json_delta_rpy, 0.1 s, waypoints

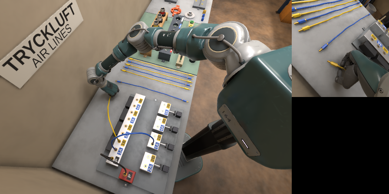R 412 -501 19, 27 -22 -94, -87 36 -33, 7, tips 18 31 106, 18 64 108, 6 44 74, -10 40 66, -21 39 59. Base. Camera 366 25 821, -18 -45 -88, -94 35 2

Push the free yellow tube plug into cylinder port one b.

{"arm": {"position": {"x": -3.8, "y": 1.4, "z": -10.0}, "rotation": {"roll": -0.3, "pitch": 0.3, "yaw": -0.7}, "thumb": {"thumb_x": 0.0, "thumb_y": -0.1, "thumb_z": 0.0}, "index": {"index_x": 0.0, "index_y": -0.5, "index_z": 0.0}, "middle": {"middle_x": -0.1, "middle_y": 0.0, "middle_z": -0.4}, "ring": {"ring_x": -0.1, "ring_y": -0.1, "ring_z": 0.0}, "little": {"little_x": -0.3, "little_y": -0.2, "little_z": 0.2}}, "base": {"forward": 0.0, "left": -0.2, "turn_left": 0.0}}
